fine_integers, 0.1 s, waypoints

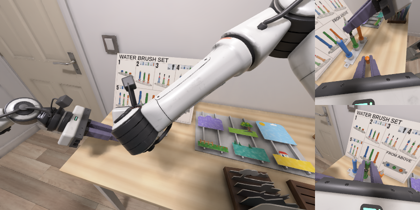R 510 -28 987, 86 -8 -50, -9 -100 0, 19. L 455 71 908, 3 -77 -64, -100 -5 0, 16. Base. Head -12 38. Camera 154 -18 1270, 77 -16 -62, -21 -98 0
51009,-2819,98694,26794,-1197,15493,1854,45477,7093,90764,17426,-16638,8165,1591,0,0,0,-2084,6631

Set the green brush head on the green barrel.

51138,-2848,98002,26795,-1183,15516,1158,45663,7220,89534,17484,-16600,8200,0,-11,2,3,-2020,6631
